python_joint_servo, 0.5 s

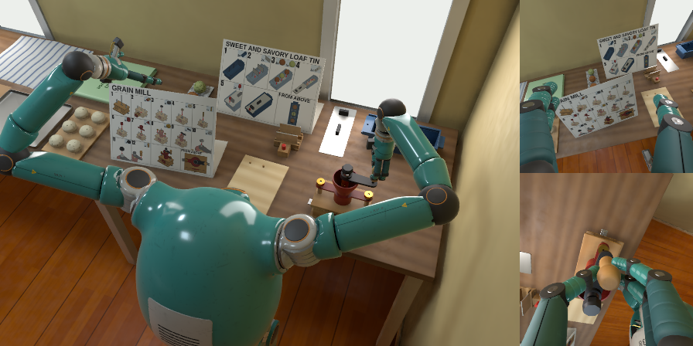R joints 110 91 -85 105 -68 95 15, 417 -352 245, -8 1 -100, -92 -37 7, 12, tips 0 -15 144, 12 15 146, -12 14 146. L joints 95 131 -31 122 -62 75 -74, 341 366 512, 79 -7 -61, -22 -96 -18, 126, tips 0 75 145, 12 -74 147, -12 -74 147. Torso joints 464. Base. Camera -520 -388 1338, 58 26 -77, 36 -93 -4
right.servo_j([1.918, 1.594, -1.481, 1.837, -1.187, 1.652, 0.267])
right.gripper.move(0.012)
right.move_thumb(0.000, -0.015, 0.144)
right.move_index(0.012, 0.015, 0.146)
right.move_middle(-0.012, 0.014, 0.146)
left.servo_j([1.661, 2.283, -0.534, 2.137, -1.081, 1.314, -1.288])
left.gripper.move(0.126)
left.move_thumb(0.000, 0.075, 0.145)
left.move_index(0.012, -0.074, 0.147)
left.move_middle(-0.012, -0.074, 0.147)
torso.move(0.464)
base.move(0.000, 0.000, 0.000)

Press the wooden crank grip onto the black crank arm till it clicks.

right.servo_j([1.874, 1.594, -1.493, 1.862, -1.213, 1.598, 0.272])
right.gripper.move(0.000)
right.move_thumb(0.000, 0.005, 0.135)
right.move_index(0.012, -0.001, 0.139)
right.move_middle(-0.012, -0.005, 0.138)
left.servo_j([1.659, 2.281, -0.532, 2.137, -1.082, 1.315, -1.286])
